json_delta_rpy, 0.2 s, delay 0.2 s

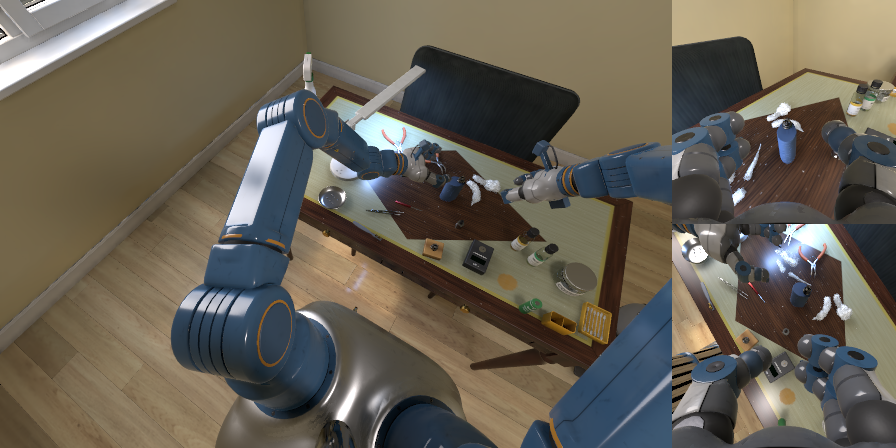R 591 -113 283, 28 43 -86, 84 -55 0, 22, tips 0 -23 115, 15 22 117, -15 22 117. L 667 76 179, 65 -72 -25, -74 -68 0, 71, tips 0 48 116, 15 -46 117, -15 -46 117. Camera 38 34 823, 42 26 -87, 52 -85 0

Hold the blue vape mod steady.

{"right": {"position": {"x": 0.4, "y": 0.1, "z": 0.3}, "grip": 0.23}, "left": {"grip": 0.63}}
